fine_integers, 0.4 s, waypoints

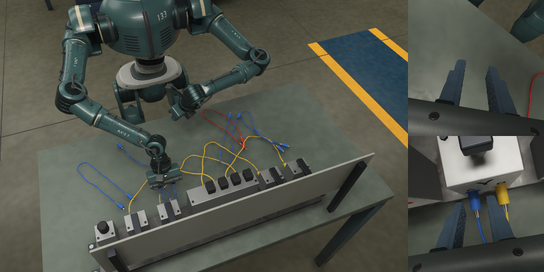R 627 -88 61, 50 1 -87, 1 -100 0, 28. L 323 36 137, -45 -21 -87, -42 91 0, 28. Base. Camera 1151 -148 1056, -59 21 -78, 34 94 0
62680,-8782,6138,-30303,-75,-8058,2823,32337,3589,13682,5702,-25678,1506,2759,0,0,0

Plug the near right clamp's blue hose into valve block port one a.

58385,-13870,11948,-29821,-2521,-7931,2824,32357,2171,13552,5701,-25682,1507,2759,-12,-2,-1
